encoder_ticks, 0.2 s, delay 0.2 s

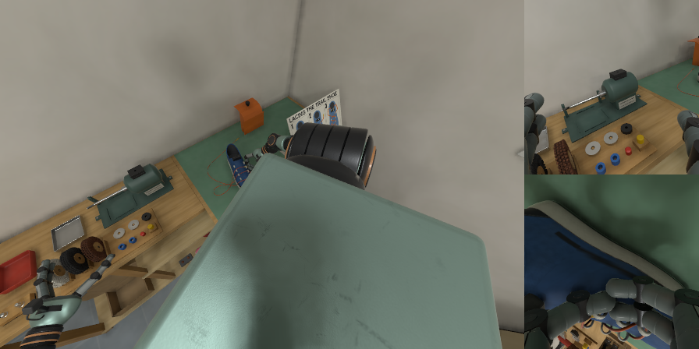R joints -15 47 65 99 -43 132, 404 -518 868, 52 31 -80, -85 12 -51, 0, tips 0 -6 128, 12 4 129, -12 5 130. L joints 5 12 87 86 -53 -1, 589 133 1075, 62 -76 -19, -78 -59 -20, 126, tips 0 75 145, 12 -74 147, -12 -74 147. Torso joints 901. Base. Head -62 57. Camera 85 -63 1649, 25 -48 -84, -89 -46 0
1883,2581,2784,3175,1555,3549,0,0,-6,128,12,4,129,-12,5,130,2102,2182,3037,3032,1447,2034,126,0,75,145,12,-74,147,-12,-74,147,901,0,0,2048,1338,2699

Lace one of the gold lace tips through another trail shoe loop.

1868,2589,2868,2955,1558,3648,0,0,-4,127,12,3,129,-12,2,129,2102,2182,3037,3031,1447,2034,126,0,75,145,12,-74,147,-12,-74,147,901,0,0,2048,1339,2699
